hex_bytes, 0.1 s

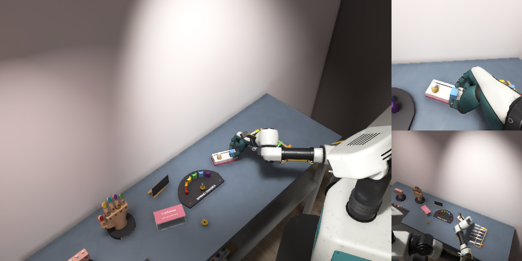R 124 1209 1072, -49 86 -11, -24 -1 97, 19, tips 15 23 124, 15 70 126, 7 44 67, -10 42 59, -22 40 53. Base. Camera 1262, -2 71 71, 100 4 0

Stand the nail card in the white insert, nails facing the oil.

8098027F4800800800CED8008008008008008007FF7FE8108017F581B8037F481A800800800
